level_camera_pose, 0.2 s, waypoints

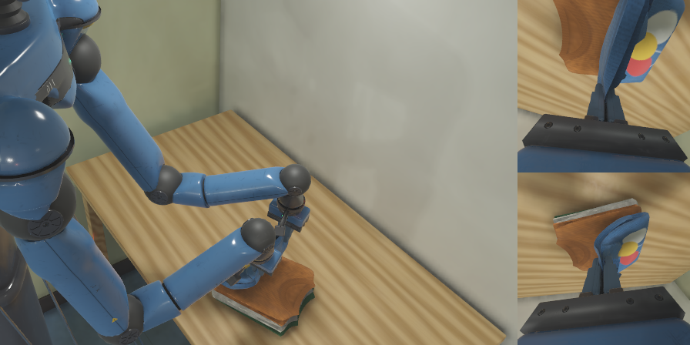R 66 1030 878, 8 92 40, -87 -13 48, 8. L 132 1032 996, -1 99 16, -87 -9 48, 8. Base. Camera 2016, 4 64 77, 100 -6 0
R516758470508592540413487548008 L533758499499599516413491548008 B500500500

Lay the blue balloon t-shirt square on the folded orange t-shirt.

R519760469506592539414485548004 L535761498498599516413490548004
